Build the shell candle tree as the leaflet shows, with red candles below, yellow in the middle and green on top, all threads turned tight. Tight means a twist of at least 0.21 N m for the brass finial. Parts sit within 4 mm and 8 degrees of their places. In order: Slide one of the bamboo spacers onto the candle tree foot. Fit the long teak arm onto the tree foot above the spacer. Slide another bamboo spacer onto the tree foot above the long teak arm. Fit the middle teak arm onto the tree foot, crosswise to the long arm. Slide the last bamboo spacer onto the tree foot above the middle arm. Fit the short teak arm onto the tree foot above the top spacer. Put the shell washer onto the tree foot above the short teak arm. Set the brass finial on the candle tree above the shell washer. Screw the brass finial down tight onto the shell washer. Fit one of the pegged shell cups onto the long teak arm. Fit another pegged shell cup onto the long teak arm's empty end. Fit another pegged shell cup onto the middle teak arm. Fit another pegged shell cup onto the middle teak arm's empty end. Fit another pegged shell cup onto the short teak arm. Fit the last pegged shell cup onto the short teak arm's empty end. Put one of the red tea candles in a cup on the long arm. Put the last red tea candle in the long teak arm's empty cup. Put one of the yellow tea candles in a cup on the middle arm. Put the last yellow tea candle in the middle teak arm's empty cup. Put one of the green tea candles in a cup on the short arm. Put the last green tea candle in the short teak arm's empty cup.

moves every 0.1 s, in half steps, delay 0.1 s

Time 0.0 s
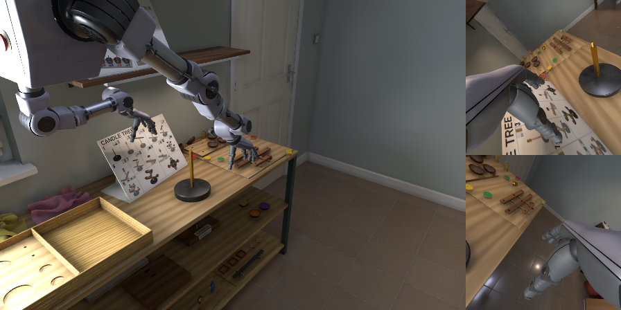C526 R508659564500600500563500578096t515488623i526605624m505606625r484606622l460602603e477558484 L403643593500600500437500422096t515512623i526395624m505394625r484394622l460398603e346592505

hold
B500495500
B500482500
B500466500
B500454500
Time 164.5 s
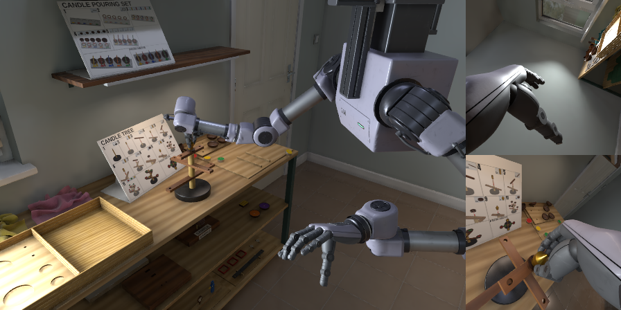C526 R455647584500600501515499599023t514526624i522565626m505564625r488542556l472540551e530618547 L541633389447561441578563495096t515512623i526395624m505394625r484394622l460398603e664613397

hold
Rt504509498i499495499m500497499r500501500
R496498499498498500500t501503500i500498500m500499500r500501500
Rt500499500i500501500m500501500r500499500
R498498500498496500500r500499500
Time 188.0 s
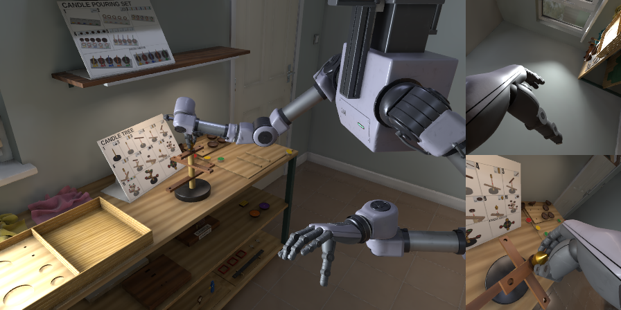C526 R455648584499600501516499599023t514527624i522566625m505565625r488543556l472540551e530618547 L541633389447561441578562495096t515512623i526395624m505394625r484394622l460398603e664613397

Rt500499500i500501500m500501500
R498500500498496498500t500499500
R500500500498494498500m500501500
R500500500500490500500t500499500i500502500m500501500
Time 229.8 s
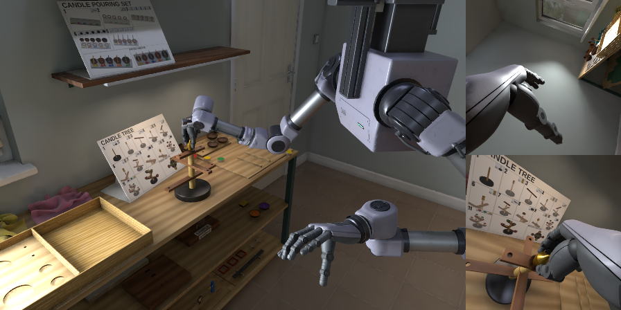C526 R454648584500600500444500583021t511527624i522563625m505565625r488542557l473539552e544629555 L541633389447561441578563495096t515512623i526395624m505394625r484394622l460398603e664613397

R502500500
R502500500500506500500
R502500500500512500500
R500500500500510500500t511532487m500484493l500501500
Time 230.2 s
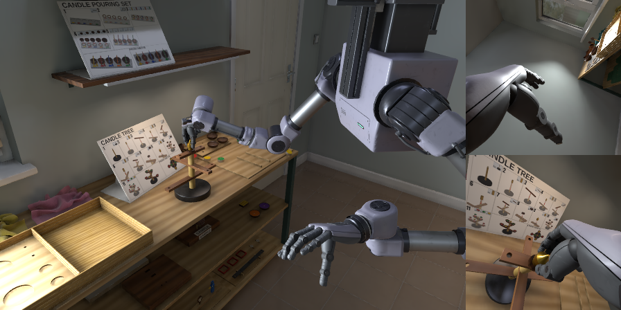C526 R454648584500600500446500584021t512527624i522564625m505564625r488543556l472540551e544629555 L541633389447561441578563495096t515512623i526395624m505394625r484394622l460398603e664613397

hold
hold
R500500500500508500500t512532487
R500500500500514500500
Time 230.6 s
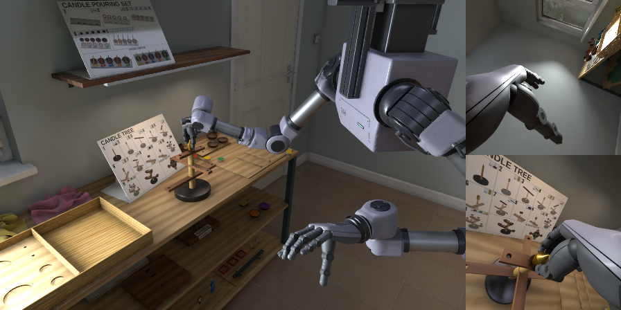C526 R455648584500600500448500585021t512527624i522564625m505564625r488543556l472540551e544629554 L541633389447561441578563495096t515512623i526395624m505394625r484394622l460398603e664613397

hold
hold
R500500500500508500500t513532487
R500500500500514500500
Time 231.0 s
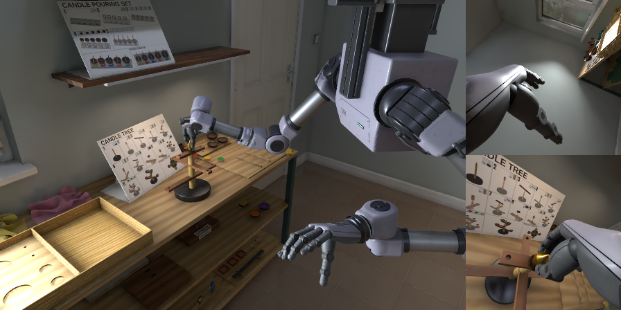C526 R455648584500600500452500588021t512527624i522564625m505564625r488543556l472540551e543629554 L541633389447561441578563495096t515512623i526395624m505394625r484394622l460398603e664613397

hold
hold
R500500498500508500500
R498500498500514500500t513532487i499484494
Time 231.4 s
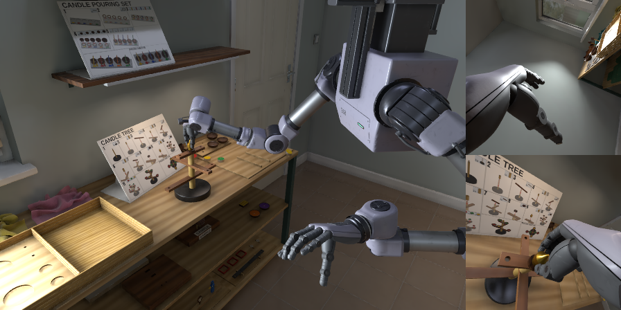C526 R455648584500600500457500590021t513527624i522564625m505564625r488543556l472540551e542628553 L541633389447561441578562495096t515512623i526395624m505394625r484394622l460398603e664613397

hold
R500500500
Rt500528489
Rt495523491m500483492
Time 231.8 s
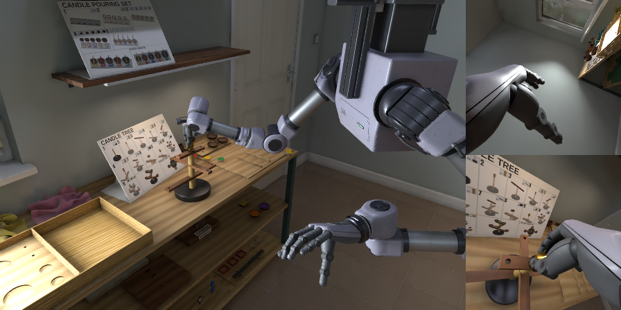C526 R454648584500600500462500592015t527533623i522563625m505564625r488543556l472540551e541627552 L540633389447561441578563495096t515512623i526395624m505394625r484394622l460398603e664613397

Rt495518493i499488496m500487494
Rt499506498i500496499m500495498
Rt501500500i500501500m500501500
Rt501500500
Rt500499500i500501500
Rm500500499
Rt500497500i500502500m500502500
Rt496492501i501507500m500507500r500499503l500499502
Rt491488501i501511500m500510500r500498506l500499504
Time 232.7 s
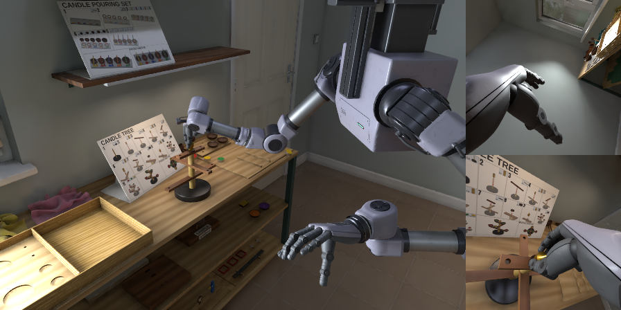C526 R454648584500600500462500593021t528530623i522566625m505567625r488543556l472540551e541627552 L541633389447561441578563495096t515512623i526395624m505394625r484394622l460398603e664613397

Rt490491501i501508500m500507500r500497507l500499504
Ri500503500m500502499r500499506l500499505
Rt496499500i500499500m500499500r500500504l500499504
Rr500500503l500499504
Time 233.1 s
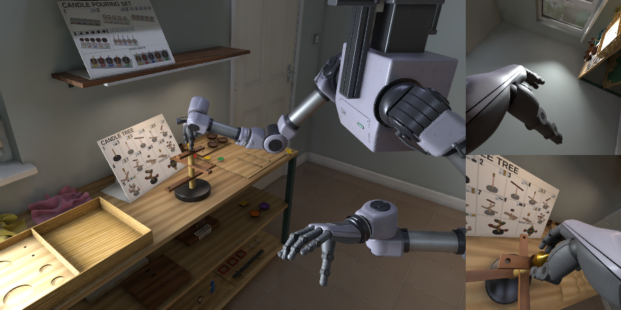C526 R455648584500600500462500593041t518520624i523576625m505575625r489540563l473539556e541627552 L541633389447561441578563495096t515512623i526395624m505394625r484394622l460398603e664613397

Rt498500500l500499502
hold
hold
R500500500500498500500t500496500i500504500m500504500
R500502500500494500500t500493500i501507500m500508500
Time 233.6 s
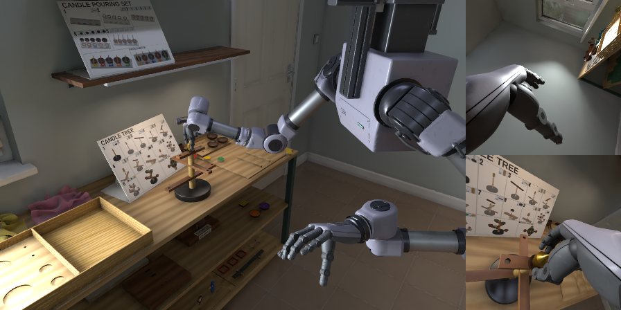C526 R455648584500600500462500592040t515519624i523574625m505574625r489540566l473538559e541627552 L541633389447561441578563495096t515512623i526395624m505394625r484394622l460398603e664613397

R500502500500492500500t500490500i501510500m500510500
R500502500500490500500t500489500i501511500m500511500
R500504500500482500500t500488500i501511500m500511500
R500506500500474500500t500488500i501511500m500511500
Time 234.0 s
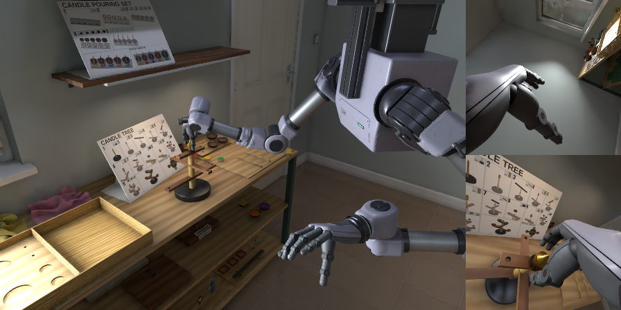C526 R454649584500600501455500590063t515508624i524586625m505586626r489540566l473538559e542628553 L541633389447561441578563495096t515512623i526395624m505394625r484394622l460398603e664613397

R502506502500468500500t500488500i501511500m500511500
R500506502500464500500t500489500i501508501m500511500
R500508502500460500500t500489499i501508500m500511500
R500508500498462500500
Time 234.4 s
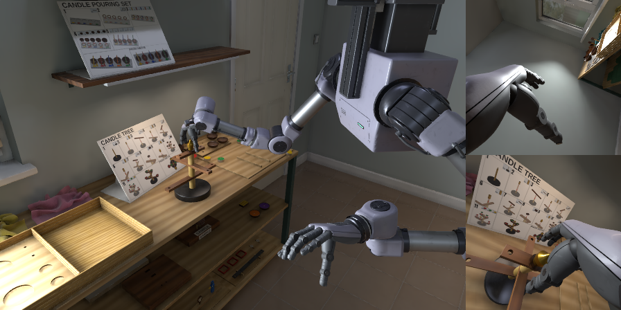C526 R454650584500600501435500576093t515493624i525600626m505601626r489540566l473538559e546630556 L541633389447561441578563495096t515512623i526395624m505394625r484394622l460398603e664613397

R500508502498462500500i500505499
R500508502500462500500
R500506502500462502500
R500506502498462502500
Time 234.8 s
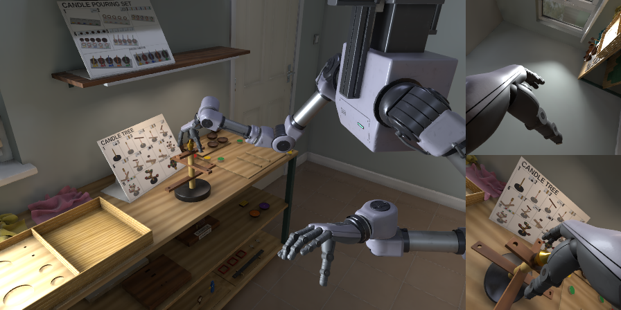C526 R454652584501600501416500554096t515488623i526604625m505606626r489540566l473538559e551632563 L541633389447561441578563495096t515512623i526395624m505394625r484394622l460398603e664613397

R500508502498462500500
R500508502500462500500
R500508500500462500500
R502508502498462500500
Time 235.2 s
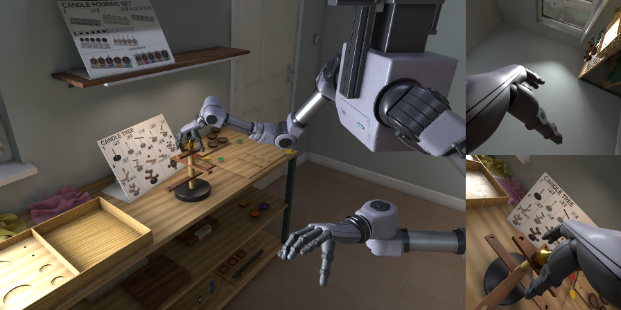C526 R454654585500600501404500527096t515488623i526604625m505606626r489540566l473538559e554631570 L541633389447561441578563495096t515512623i526395624m505394625r484394622l460398603e664613397

R500506502498462502500
R500506502500460502500
R500508502500462500500
R500508502498464500500
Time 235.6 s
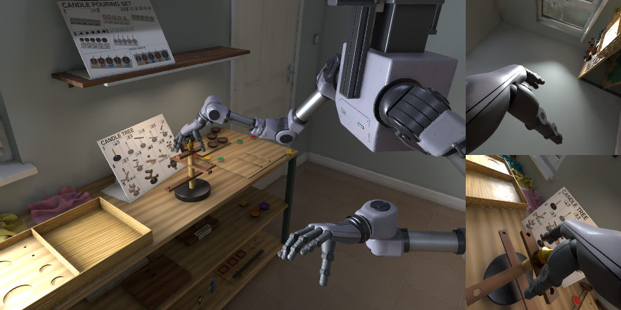C526 R454655585500600501400500498096t515488623i526604625m505606626r489540566l473538559e556629577 L541633389447561441578563495096t515512623i526395624m505394625r484394622l460398603e664613397

R500506502498470500500
R500504502500478500500
R500502500500488500500
R500500500500494500500
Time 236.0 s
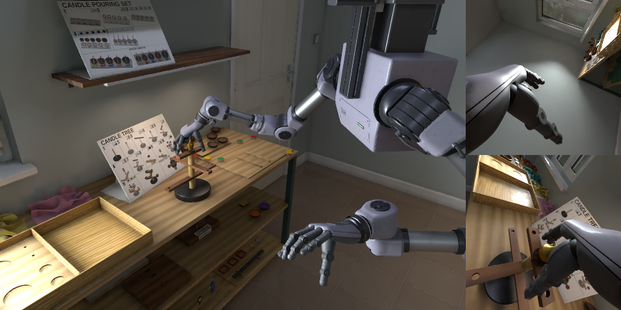C526 R454656585500600501402500479096t515488623i526604625m505606626r489540566l473538559e556626582 L541633389447561441578563495096t515512623i526395624m505394625r484394622l460398603e664613397

R500500500500496500500
R500500500500496500500
R500500500498496500500
R500502500498496500500
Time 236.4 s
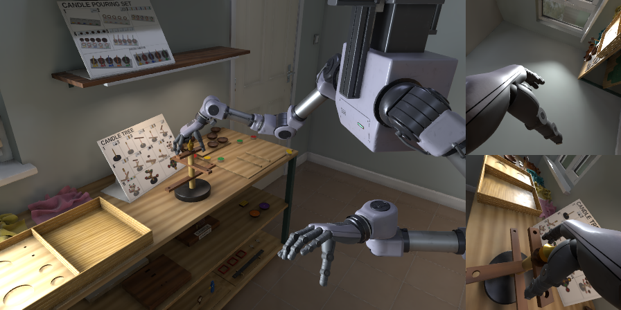C526 R454656585500600500403500475096t515488623i526604625m505606626r489540566l473538559e555626582 L541633389447561441578563495096t515512623i526395624m505394625r484394622l460398603e664613397

R500502500500496500500
R500500500
hold
hold
hold
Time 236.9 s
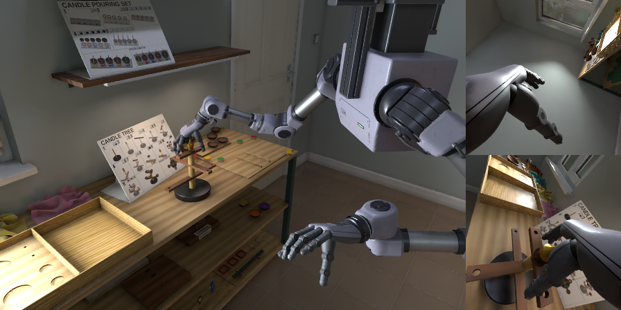C526 R454657585500600500404500473096t515488623i526604625m505606626r489540566l473538559e555625583 L541633389447561441578563495096t515512623i526395624m505394625r484394622l460398603e664613397

hold
R500500500500496500500
R500500500500492500500
R500500500500490500500
R500500500500488500500
R500500500500488500500
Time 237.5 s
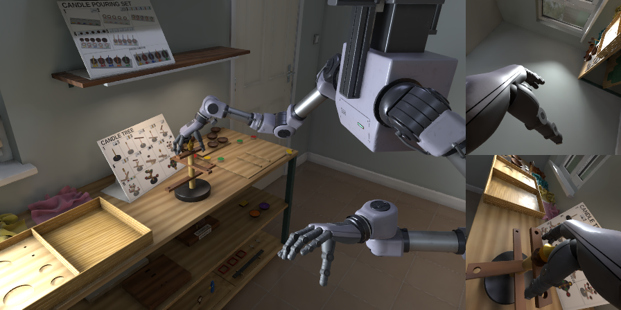C526 R454657585500600500405500469096t515488623i526604625m505606626r489540566l473538559e555625583 L541633389447561441578563495096t515512623i526395624m505394625r484394622l460398603e664613397

R500500500500492500500
R500500500500496500500
R500500500500498500500
R498500500500496500500
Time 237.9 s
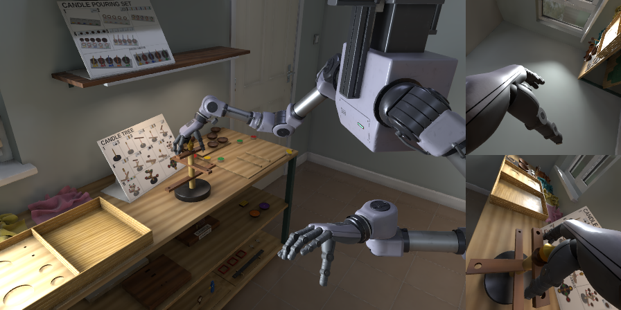C526 R454657585500600500407500463096t515488623i526604625m505606626r489540566l473538559e554624584 L541633389447561441578563495096t515512623i526395624m505394625r484394622l460398603e664613397

R498500500500496500500
R500500500500494500500
R500500500500494500500
R500500500500494500500
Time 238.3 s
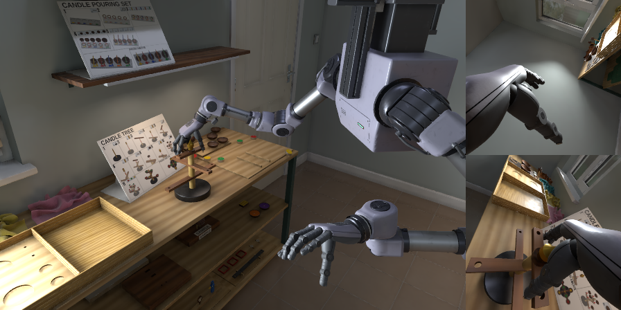C526 R454657585500600500409500460096t515487623i526604625m505606626r489540566l473538559e554623584 L541633389447561441578563495096t515512623i526395624m505394625r484394622l460398603e664613397

R500500498500494500500
R500500500500494500500t499501500i500502499
hold
R500500500500496500500
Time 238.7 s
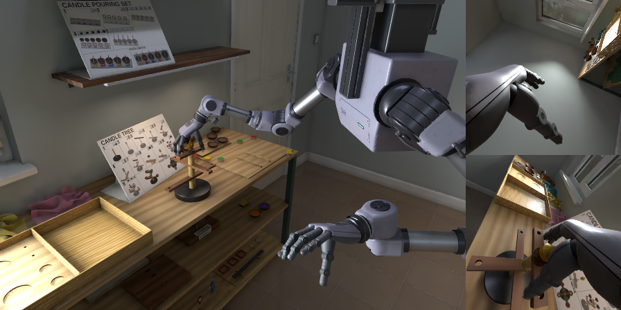C526 R454657585500600500410500456096t516487623i526604625m505606626r489540566l473538559e553623584 L541633389447561441578563495096t515512623i526395624m505394625r484394622l460398603e664613397

Rt498501500i500503499
hold
Rt498502500
Ri500502499
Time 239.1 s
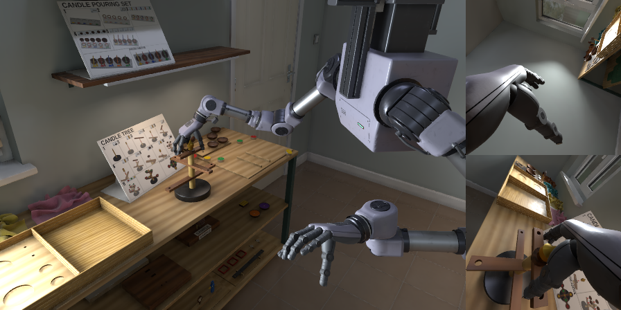C526 R454657585500600500411500455096t516487623i526606624m505606626r489540566l473538559e553623585 L541633389447561441578563495096t515512623i526395624m505394625r484394622l460398603e664613397

hold
hold
Rt498503500
Rt498506502i500501500
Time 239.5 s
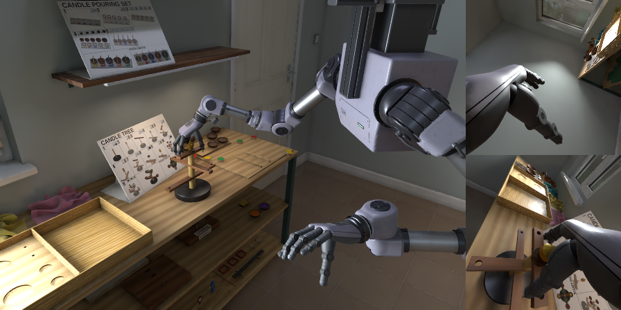C526 R454657585500600500411500455096t516488622i526605625m505606626r489540566l473538559e553623585 L541633389447561441578563495096t515512623i526395624m505394625r484394622l460398603e664613397

R500498500500504500500t499512503i500496501m500497500
R500494500500512500500t499514502i499492501m500493500
R500472500500512500500t499515501i499489501m500490500
R498440500500508500500t499511500i499489500m500489500
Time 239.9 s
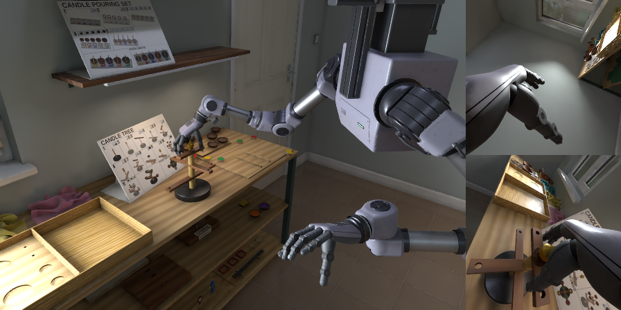C526 R454656585500600500408500460086t516499625i525599626m505601626r489540566l473538559e553623585 L541633389447561441578562495096t515512623i526395624m505394625r484394622l460398603e664613397

R498416502500504500500t499510500i499489500m500489500
R500406502t500509500i499490500m500489500
R515416515501492496500t500510500i499490500m500489500
R533428536502480490500t500510500i499490500m500489500
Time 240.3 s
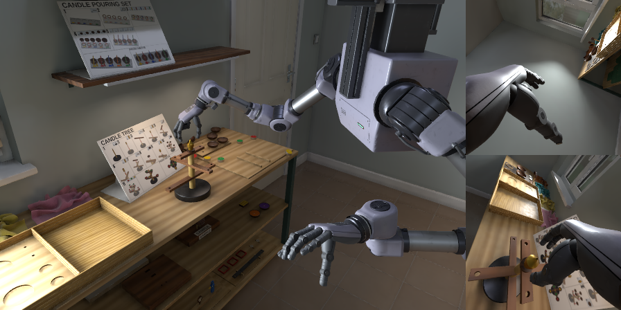C526 R454638585500600500408500462059t515512625i524585626m505587626r489540566l473538559e551619588 L541633389447561441578563495096t515512623i526395624m505394625r484394622l460398603e664613397

R548464551503470486500t500509500i499489500m500489500
R557504559503464486500t500509500i499489500m500489500
R559538558505464485500t500509500i499489500m500489500
R554556554507464485500t500509500i499494500m500489500
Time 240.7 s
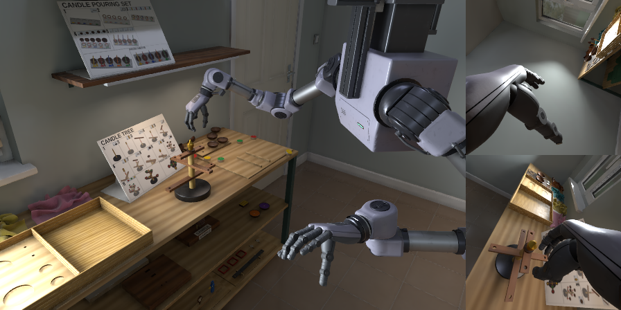C526 R465633597509600505419510443035t515523625i523572626m505574626r489540566l473538559e554610600 L541633389447561441578563495096t515512623i526395624m505394625r484394622l460398603e664613397

R549564549507464487500t500504500i499493500m500494500
R545568546509466488500t500501499i500497499m500499499
R544572544511466488500t501512496i499491498m500494497r500500499l500500499
R543578540511464488500t500502500i500499500m500497500r500500501l500500501
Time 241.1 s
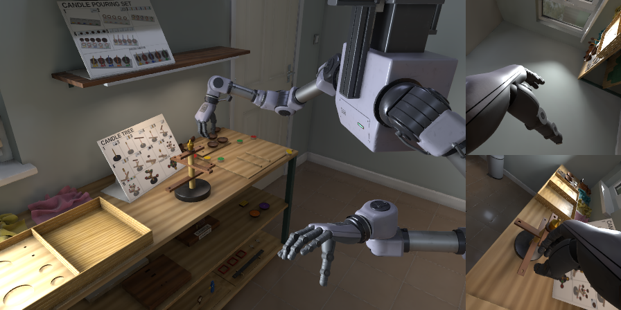C526 R476647608516598514438521424021t515529624i522564625m505566625r489540566l473538559e559608604 L541633389447561441578562495096t515512623i526395624m505394625r484394622l460398603e664613397

R539576537510464490500t500506498i500496499m500496499r500500499l500500499
R538580535512464490500t501510497i500495498m500495498r500500497l500500498
R536580532514464491500t500497501i500502501m500501501r500500501l500500501
R536584532514464491500i500504501r500500502l500500501
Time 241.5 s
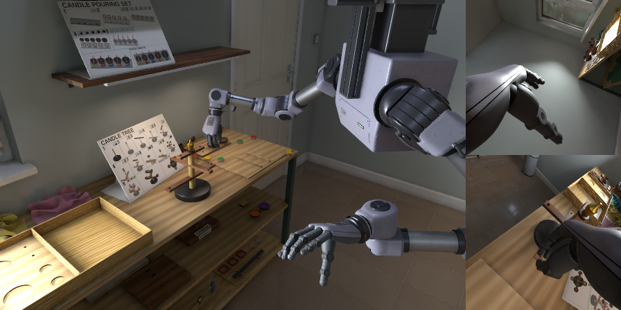C526 R484664616518595526462531413004t516539622i521558624m505560623r489540564l473538558e558612601 L541633389447561441578563495096t515512623i526395624m505394625r484394622l460398603e664613397

R534584532514466493500r500500502
R533582529513468495500
R528574524511476496500
R521558519506486499500t500499500
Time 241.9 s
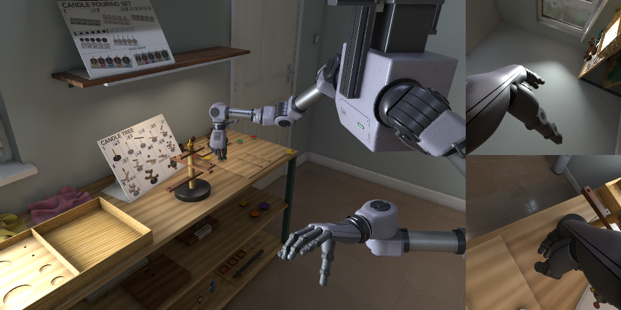C526 R492682623515591539485541410017t515531624i522563625m505563626r489540566l473538559e557617595 L541633389447561441578563495096t515512623i526395624m505394625r484394622l460398603e664613397

R510534512
R505514505
hold
hold
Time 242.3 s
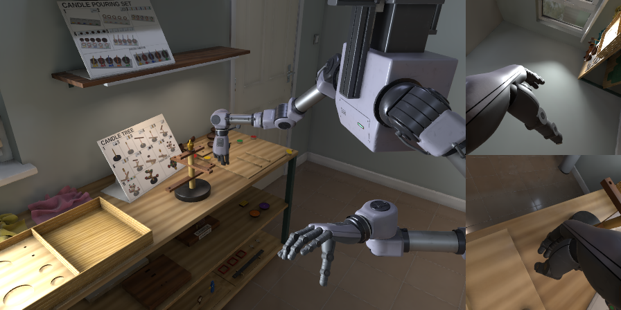C526 R494688625513590541489542410018t515531624i522563625m505563626r489540566l473538559e557619593 L541633389447561441578563495096t515512623i526395624m505394625r484394622l460398603e664613397

hold
B501496500
B504487500
B508476500
B512464500
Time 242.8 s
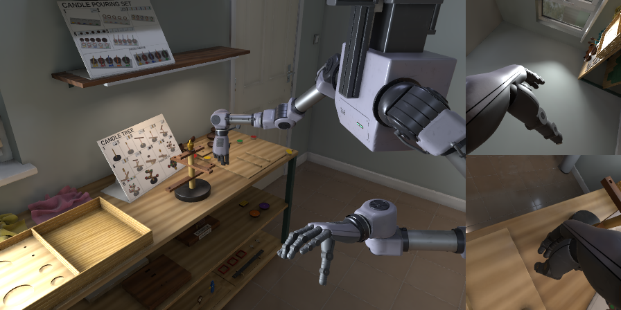C526 R493689627513590541489542410018t515531624i522563625m505563626r489540566l473538559e556619595 L540633390447561441578562495096t515512623i526395624m505394625r484394622l460398603e663613399

B516454500
B518446500
B519441501
B520438501
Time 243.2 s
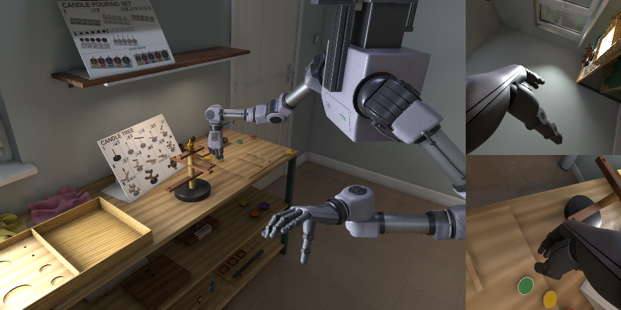C526 R485688645513590541489542410018t515530624i522563625m505563626r489540566l473538559e548619613 L532633408447561441578563495096t515512623i526395624m505394625r484394622l460398603e655613416

B520440500
B520442500
B518447500
B515456500
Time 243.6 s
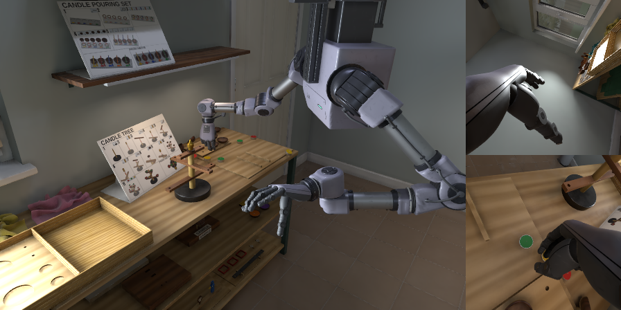C526 R473688670513590541489542410018t515530624i522563625m505563626r489540566l473538559e536619638 L520633434447561441578563495096t515512623i526395624m505394625r484394622l460398603e643613442

B512465500
B508477500
B503489500
hold
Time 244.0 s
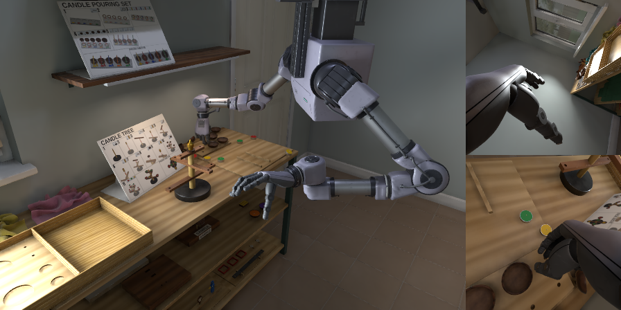C526 R466688686513590541489542410018t515530624i522563625m505563626r489540566l473538559e529619653 L513633449447561441578563496096t515512623i526395624m505394625r484394622l460398603e636613457

hold
hold
R498498502
hold
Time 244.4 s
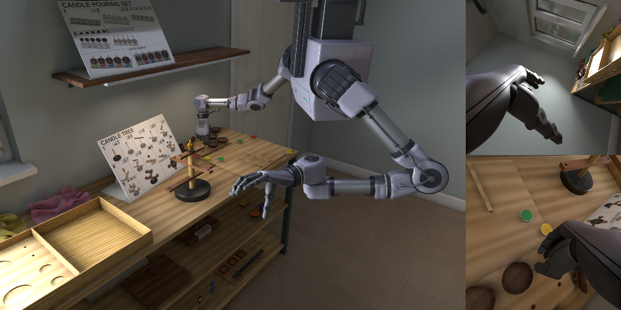C526 R466688685513590541489542410018t515530624i522563625m505563626r489540566l473538559e529619653 L513633449447561441578563495096t515512623i526395624m505394625r484394622l460398603e636613457

hold
R509514506
R517530514
R523542519
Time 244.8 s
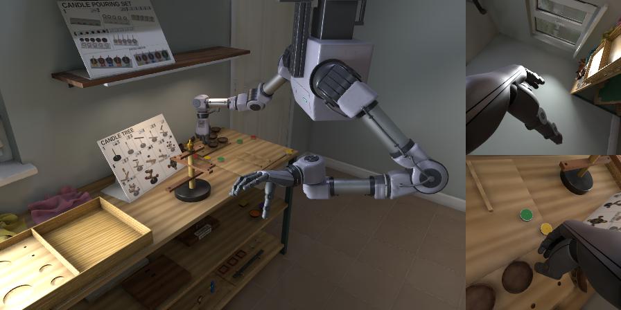C526 R467689686513590541489542410018t515530624i522563625m505563626r489540566l473538559e529619653 L513633449447561441578563495096t515512623i526395624m505394625r484394622l460398603e636613458

R518546520
R513542517
R507532514
R503516507
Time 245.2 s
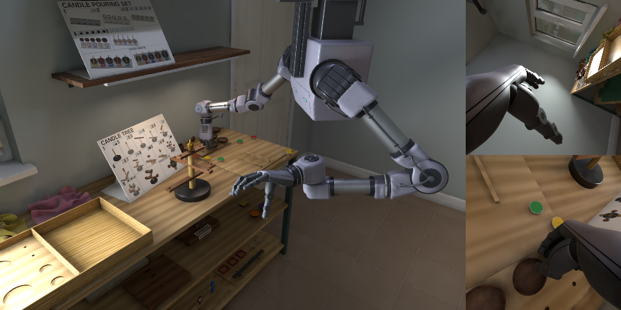C526 R471698690513590541489542410018t515530624i522563625m505563626r489540566l473538559e527619652 L513633449447561441578563495096t515512623i526395624m505394625r484394622l460398603e636613458

R500504502
hold
Rm500502500
Rt500502500m500499500
Rt500505500i500497500m500496500
hold
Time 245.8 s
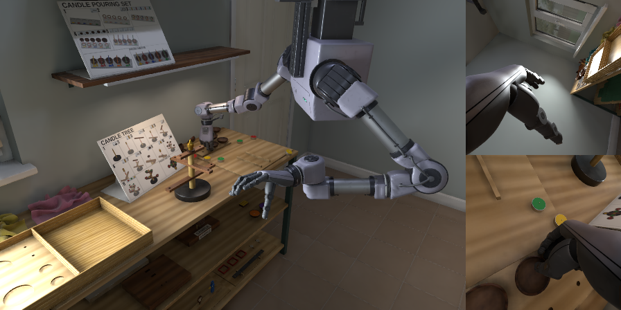C526 R471700691513590541489542410016t515531624i522563625m505562625r489540566l473538559e525618651 L513633449447561441578563495096t515512623i526395624m505394625r484394622l460398603e636613458

Rt500505500i500497500m500496500
Rt500505500i500497500m500496500
Ri500497500m500496500
Rt500505500i500497500m500496500
